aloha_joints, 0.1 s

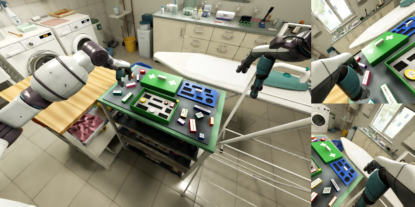R joints 73 61 -30 131 -121 97 -130, 606 -282 277, 0 0 -100, 100 0 0, 119, tips 21 -14 152, 30 130 154, 6 130 155. L joints 65 51 -39 105 55 -71 15, 753 275 86, -1 1 -100, -93 38 1, 30, tips 22 -23 154, 22 -93 155, 9 -54 93. Torso joints 477. Camera 194 11 575, 64 9 -77, 14 -99 0
[1.135, 0.890, -0.675, 1.830, 0.961, -1.233, 0.266, 0.25, 0.022, -0.023, 0.154, 0.022, -0.093, 0.155, 0.009, -0.054, 0.093, 1.268, 1.069, -0.531, 2.293, -2.120, 1.695, -2.265, 1.00, 0.021, -0.014, 0.152, 0.030, 0.130, 0.154, 0.006, 0.130, 0.155, 0.477]

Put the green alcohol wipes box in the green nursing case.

[1.159, 0.891, -0.660, 1.700, 1.025, -1.186, 0.126, 0.25, 0.022, -0.022, 0.154, 0.021, -0.093, 0.155, 0.008, -0.054, 0.093, 1.268, 1.069, -0.531, 2.293, -2.119, 1.695, -2.265, 1.00, 0.021, -0.014, 0.152, 0.030, 0.130, 0.154, 0.006, 0.130, 0.155, 0.477]
